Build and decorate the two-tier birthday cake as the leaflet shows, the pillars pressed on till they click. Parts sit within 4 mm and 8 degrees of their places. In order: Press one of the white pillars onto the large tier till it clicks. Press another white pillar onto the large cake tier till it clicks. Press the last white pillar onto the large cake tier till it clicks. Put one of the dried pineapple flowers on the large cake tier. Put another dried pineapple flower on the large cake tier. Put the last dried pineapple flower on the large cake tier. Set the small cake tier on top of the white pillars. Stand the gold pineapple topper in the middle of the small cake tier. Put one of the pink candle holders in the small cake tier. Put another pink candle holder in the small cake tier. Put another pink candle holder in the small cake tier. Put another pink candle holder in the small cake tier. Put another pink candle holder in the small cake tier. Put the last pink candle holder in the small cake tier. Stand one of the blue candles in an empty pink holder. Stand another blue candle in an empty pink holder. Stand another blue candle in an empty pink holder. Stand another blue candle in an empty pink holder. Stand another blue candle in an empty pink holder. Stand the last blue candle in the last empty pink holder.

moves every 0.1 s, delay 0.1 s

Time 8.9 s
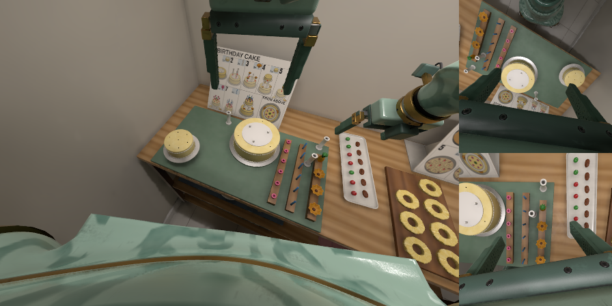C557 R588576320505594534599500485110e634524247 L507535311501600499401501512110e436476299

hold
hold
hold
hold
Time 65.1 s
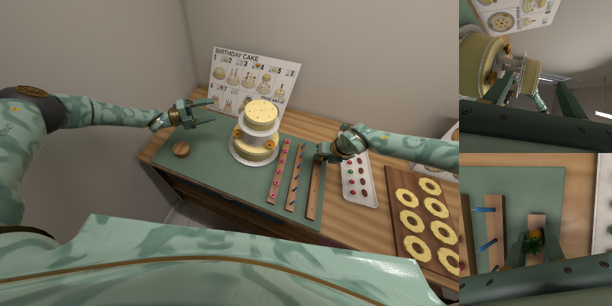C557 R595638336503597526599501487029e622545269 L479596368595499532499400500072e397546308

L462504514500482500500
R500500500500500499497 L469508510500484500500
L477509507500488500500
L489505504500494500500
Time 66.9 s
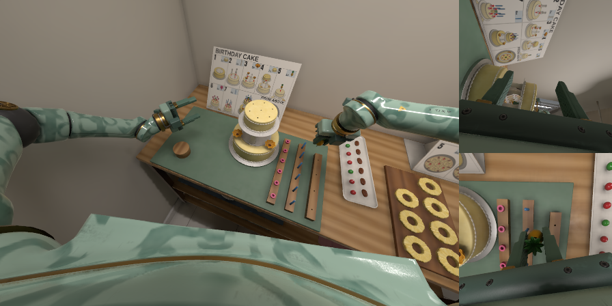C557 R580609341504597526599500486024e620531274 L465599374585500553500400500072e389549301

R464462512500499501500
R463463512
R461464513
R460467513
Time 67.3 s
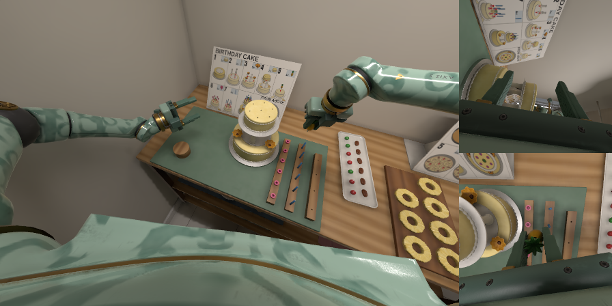C557 R565593346503596526599501487024e612524283 L465599374585500553500400500072e389549301

R458469514
R456472515
R454477515
R451485516500500500500
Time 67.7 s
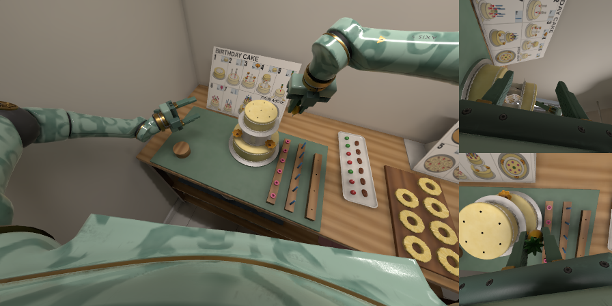C557 R550583352503597526599500487024e602519291 L465599374585500553500400500072e389549301

R452494516
R460504513
R473509509
R487508504
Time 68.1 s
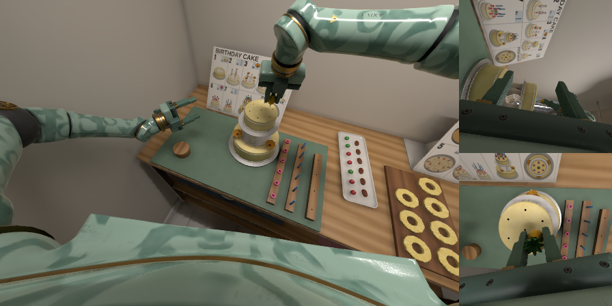C557 R530580358504597525599500487024e583518301 L465600374585500553500400500072e389549301

R496503501
hold
hold
R498502501
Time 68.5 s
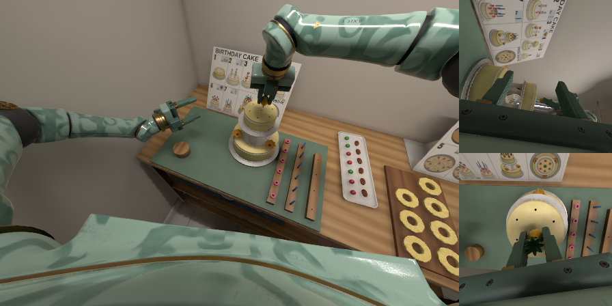C557 R528582359503597526599500487024e582519301 L465599374585500553500400500072e389549301

R497505503
R497508502
R499510500
R500512499
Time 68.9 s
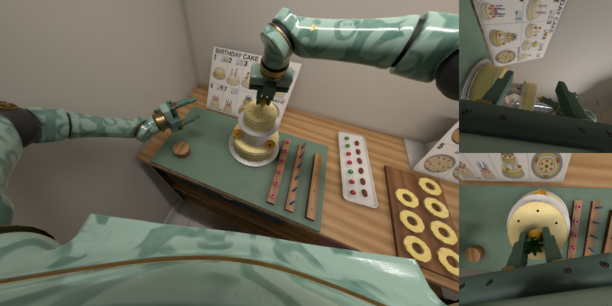C557 R527583360503597526599500487024e581520302 L465599374585500553500400500072e389549301

R501513500
R500509500
hold
R500500499
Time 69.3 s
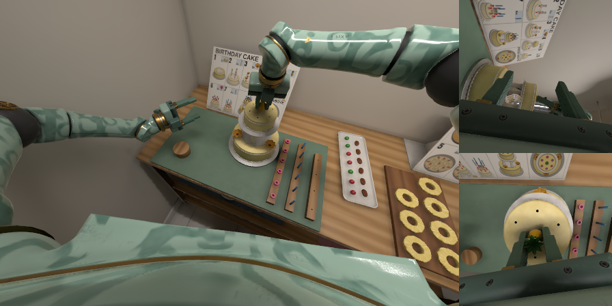C557 R527588360503597526599500487024e581523302 L465599374585500553500400500072e389549301

hold
R500500499500500500512
R500500500
hold
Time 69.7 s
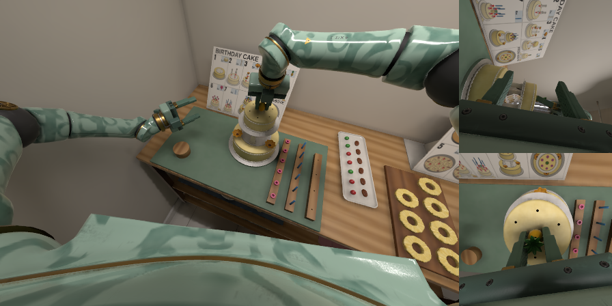C557 R527588360503597526599500487036e581523302 L465599374585500553500400500072e389549301

hold
R500497499
R500487499
R501474500
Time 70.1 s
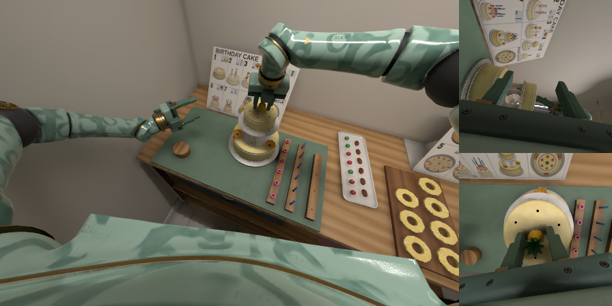C557 R527588360503597526599500487036e581523302 L465599374585500553500400500072e389549301

R501463499
R503459499499500500500
R513467498
R526479499498500500500
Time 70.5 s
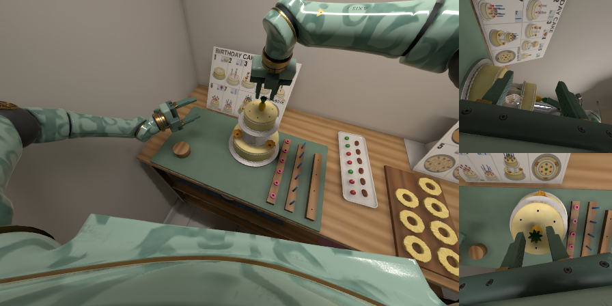C557 R527575360503597526599500487036e581515301 L465599374585500553500400500072e389549301

R539501499498500500500
R543520498498500500497
R542534498498500500500
R538540498497500500500
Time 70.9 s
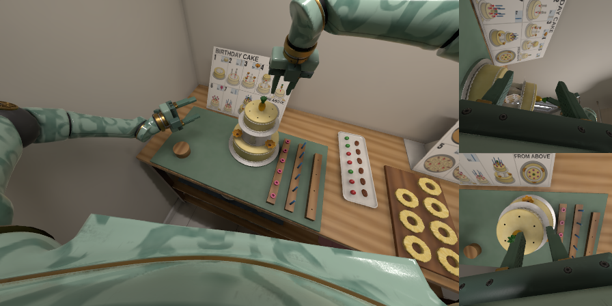C557 R541574360503597523599500487033e591514297 L465599374585500553500400500072e389549301

R532543499
R529546499498500500500
R525548498498500500500
R522550498498500501500
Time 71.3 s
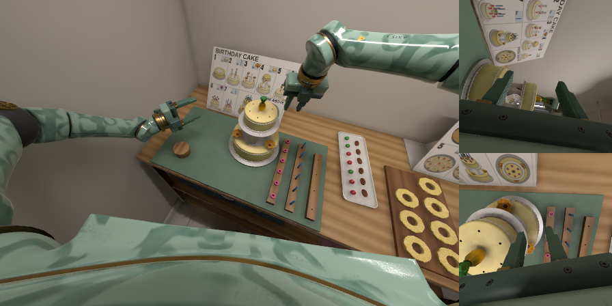C557 R555592359503598520599500487033e599523294 L465599374585500553500400500072e389549301

R518552499498500501500
R515552499498500500500
R510552499498500500500
R507551499
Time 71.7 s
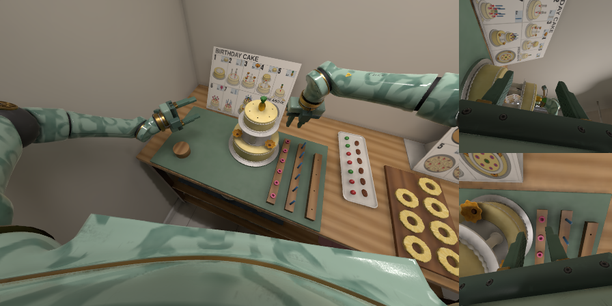C557 R563613359502599516599500487033e600535293 L465599374585500553500400500072e389549301

R503543499499500500500
R501532499
R500517500
hold
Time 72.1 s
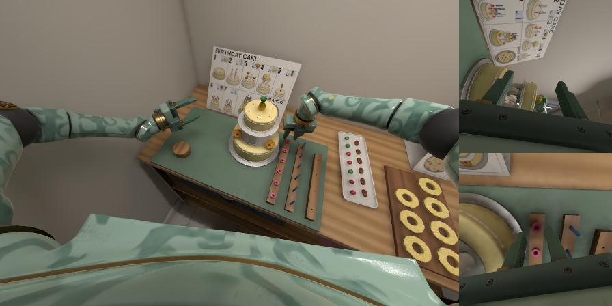C557 R565631358502599514599500488033e596546294 L465599374585500553500400500072e389549301

hold
hold
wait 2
R499499500
hold
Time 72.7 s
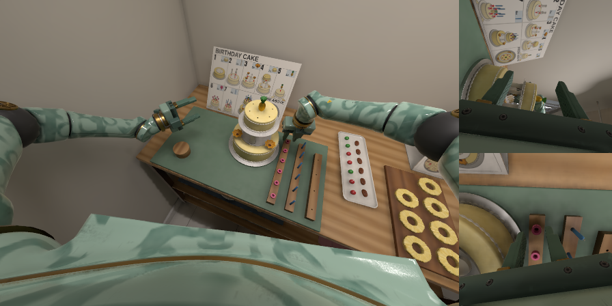C557 R565633358502599514599500488033e595547294 L465599374585500553500400500072e389549301

hold
hold
R501510500
R502520501
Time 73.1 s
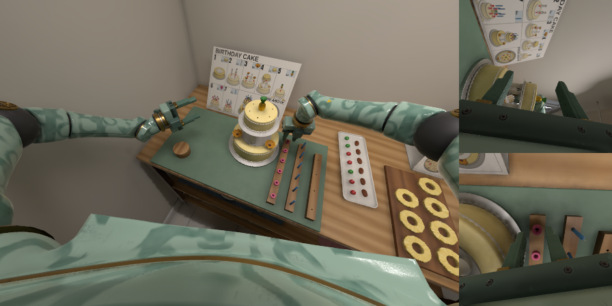C557 R565633359502599514599500488033e595547294 L465599374585500553500400500072e389549301

R502518500
R501507501
hold
hold
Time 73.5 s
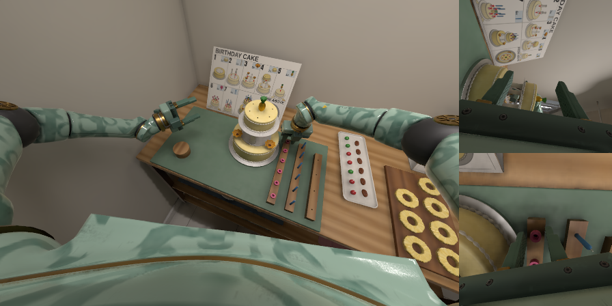C557 R566639359502599514599500488033e593551294 L465599374585500553500400500072e389549301

hold
R500500499500500500482
hold
hold
hold
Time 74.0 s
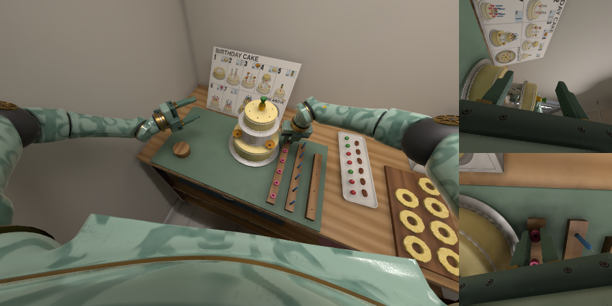C557 R566639359502599514599500488017e593551294 L465599374585500553500400500072e389549301

R500492500
R500479500e508491498
R500465503501500503500
R498454508504500508500
